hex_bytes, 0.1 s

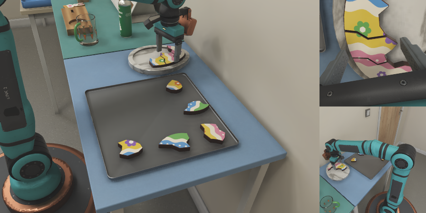R 45 542 978, 0 100 0, -65 0 76, 89. Camera 589, 2 64 77, 100 -3 0

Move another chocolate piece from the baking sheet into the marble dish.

8017F27D08008008002FF
